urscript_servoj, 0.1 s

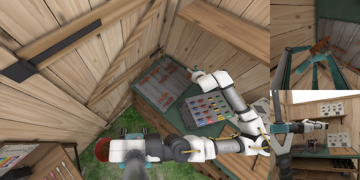R joints 107 92 -88 122 -115 73 100, 535 -454 287, 70 -20 -69, -18 88 -45, 44, tips 0 -20 200, -38 -22 122, -18 11 200. Torso joints 392. Base. Camera 51 -12 1035, 41 0 -91, -1 -100 -1
servoj([1.8645, 1.6134, -1.5355, 2.1312, -2.0108, 1.2698, 1.7397])
rq_move(191)
set_thumb([0.000, -0.020, 0.200])
set_index([-0.038, -0.022, 0.122])
set_middle([-0.018, 0.011, 0.200])
set_torso([0.392])
set_base([0.000, 0.000, 0.0000])

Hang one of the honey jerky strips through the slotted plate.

servoj([1.9547, 1.8369, -1.5153, 2.1664, -1.8383, 1.2396, 1.4108])
rq_move(197)
set_thumb([0.000, -0.019, 0.199])
set_middle([-0.015, 0.009, 0.199])
set_torso([0.391])
